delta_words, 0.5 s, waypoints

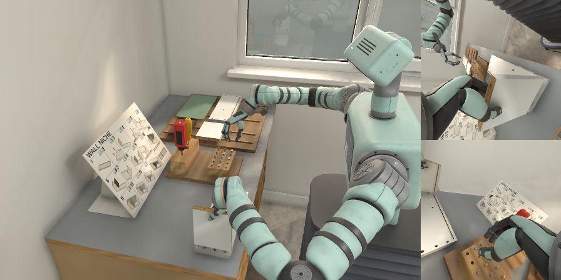R 76 720 1175, -7 97 -25, -98 -11 -17, 19, tips 13 23 105, 20 55 105, 5 56 105. L -6 744 775, -48 87 6, -32 -11 -94, 14, tips 13 -26 104, 20 -53 105, 5 -52 105. Base. Camera 912, -1 52 85, 100 2 0

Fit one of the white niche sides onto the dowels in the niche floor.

R right 0 tipaway 0 open 1t500500500 L left 3 away 1 close 14t500490497i499505499m500505498 B500500500
